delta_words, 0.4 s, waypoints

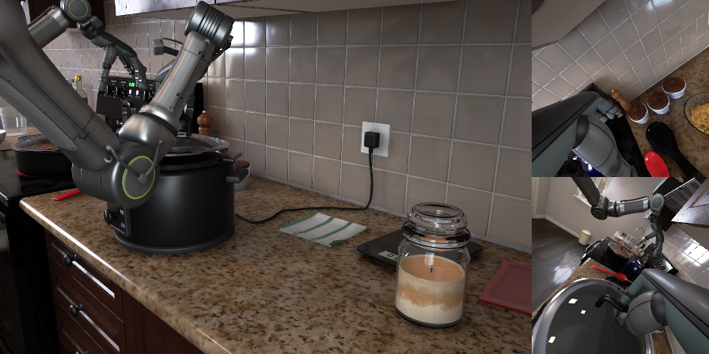R -212 151 1018, -12 99 10, -57 -15 81, 0, tips 18 53 146, 23 64 149, 5 57 146, -15 57 143, -33 61 130. L -431 97 1429, 0 100 0, -74 0 -68, 114, tips 18 13 147, 25 -124 148, 5 -124 149, -15 -125 145, -33 -123 122. Camera 403, 0 26 97, 100 0 0

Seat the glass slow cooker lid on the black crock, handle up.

R left 2 down 18 ccw 6 tipright 2t503525488i501482492m500496498r500499499l501499500 L right 1 tipaway 0
